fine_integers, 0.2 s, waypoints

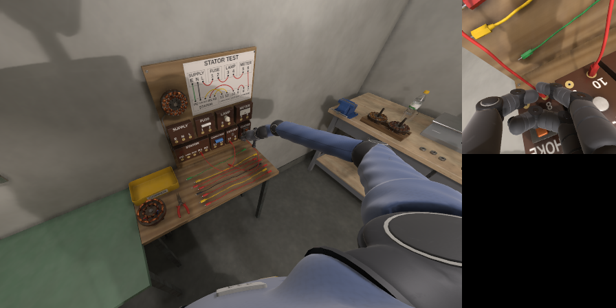R 993 -454 124, 70 12 -71, 21 91 36, 0, tips 0 -12 167, 15 3 172, -15 -25 119. Base. Head -20 45. Camera 133 -37 931, 66 -23 -72, -34 -94 0
99326,-45372,12393,4315,23441,3381,0,0,-1239,16691,1517,318,17164,-1517,-2518,11946,0,0,0,-3424,7920

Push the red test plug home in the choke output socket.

100539,-44974,12644,4327,23462,3432,0,0,-226,16278,1517,-740,16690,-1517,-2530,12001,3,5,1,-3331,7903
